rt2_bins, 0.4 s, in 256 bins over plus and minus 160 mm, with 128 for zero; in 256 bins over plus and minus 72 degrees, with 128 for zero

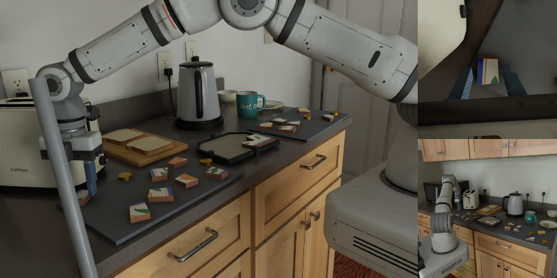R 521 530 34, 0 0 -100, -74 -67 0, 48. Base. Camera -167 722 351, 75 -59 -32, -63 -78 -4

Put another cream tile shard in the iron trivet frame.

0 128 128 124 128 127 128 188 128 128 128
